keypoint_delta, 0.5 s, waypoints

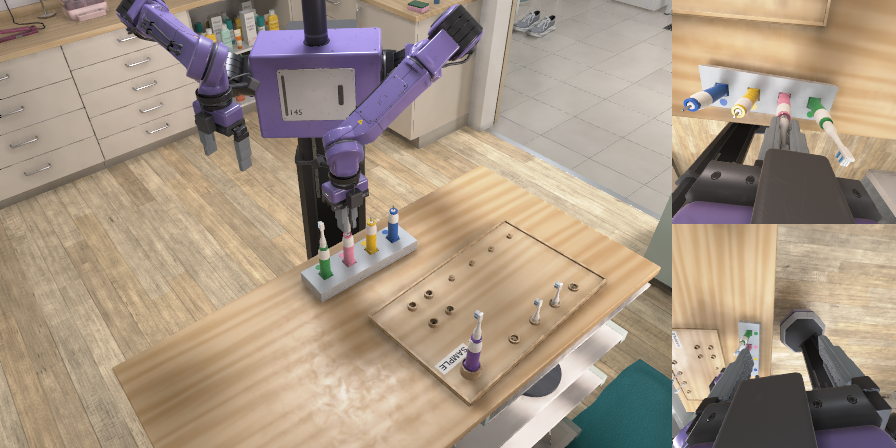R -260 638 972, 0 100 0, -79 0 61, 94. L -17 844 979, 0 100 0, -84 0 -55, 14. Base. Camera 1004, -3 65 76, 100 5 0

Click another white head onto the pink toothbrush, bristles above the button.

R500500500 L500519500511499508489499493 B500500500
